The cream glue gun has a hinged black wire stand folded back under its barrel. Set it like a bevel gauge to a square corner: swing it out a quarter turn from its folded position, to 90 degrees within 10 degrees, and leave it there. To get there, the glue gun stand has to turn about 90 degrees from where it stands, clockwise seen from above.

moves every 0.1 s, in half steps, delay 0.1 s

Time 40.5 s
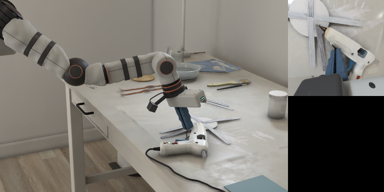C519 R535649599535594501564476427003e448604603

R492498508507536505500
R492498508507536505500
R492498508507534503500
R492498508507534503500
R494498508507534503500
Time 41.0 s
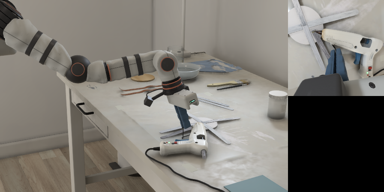C519 R533649601531595496537484408003e449603607

R496498509508534501500
R496498509506534501500
R496498509506534501500
R496498509508534501500
R496498509509534500500
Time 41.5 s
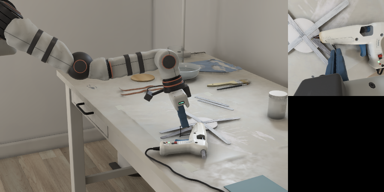C519 R533649603527596492504491401003e450601610

R496498509509536500500
R496498509509536500500
R499498508507534499500
R499498508507534499500
R499496508508534497500
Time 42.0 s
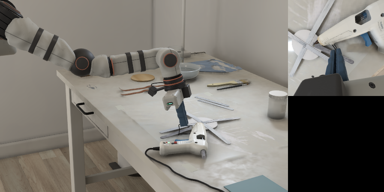C519 R532649605525596490470498405003e451599613

R500496509506534496500
R500498509506534496500
R500498509507534494500
R499496506506526496500
R498496504505518498500
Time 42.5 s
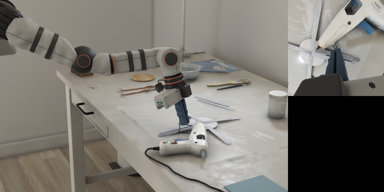C519 R533649607525596488441505419003e452597615

R498498504503510499500
hold
hold
hold
R497498501500500500516
hold
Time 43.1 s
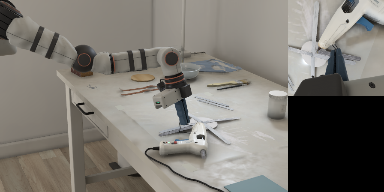C519 R533649608525596488436507423003e452596616

hold
hold
R496492500
R496482505
R494472508500498500540
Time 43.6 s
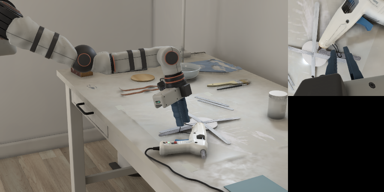C519 R533648608525596488436507423022e452597616

R491460511500494500540
R489450510500486500540
R486438507500476500535
R481432503500470500500
R477432498500470500500
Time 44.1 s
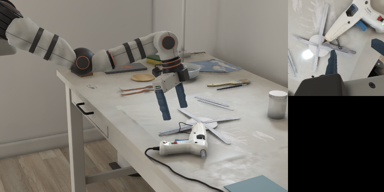C519 R531635610526596491447507415096e451599614

R476436494500472500500
R477448492500476500500
R484466493500484500500
R491484496
hold
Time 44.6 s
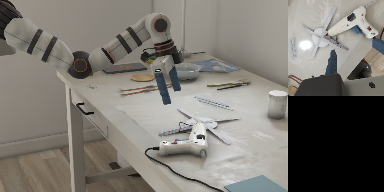C519 R526621608528596497466507406096e450600609

hold
hold
hold
hold
hold
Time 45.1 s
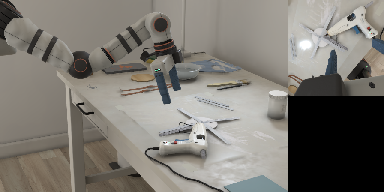C519 R526621608528596497466507406096e450600609

hold
hold
hold
hold
hold
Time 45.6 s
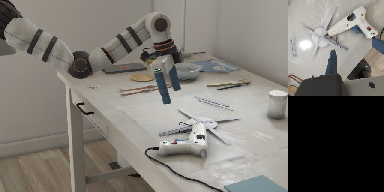C519 R526621608528596497466507406096e450600609

done
